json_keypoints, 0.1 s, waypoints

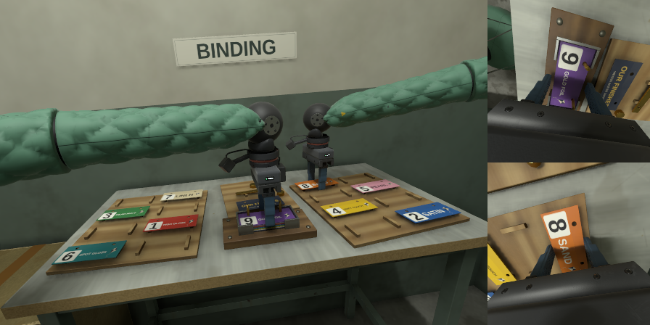R 768 -310 24, 0 0 -100, 99 -15 0, 55. L 635 -61 52, 0 0 -100, 97 -26 0, 65. Camera 201 147 331, 89 -33 -30, -37 -93 -7
{"right": {"points": [768.1, -310.6, 143.9, 731.0, -304.4, 23.8, 805.6, -315.6, 23.9]}, "left": {"points": [635.6, -60.4, 171.9, 676.6, -71.7, 51.8, 594.2, -49.4, 52.0]}}

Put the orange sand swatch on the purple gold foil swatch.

{"right": {"points": [765.1, -304.1, 158.9, 729.7, -298.2, 38.8, 801.2, -309.1, 39.0]}, "left": {"points": [635.5, -60.4, 191.9, 678.5, -72.3, 71.9, 592.2, -49.0, 71.9]}}
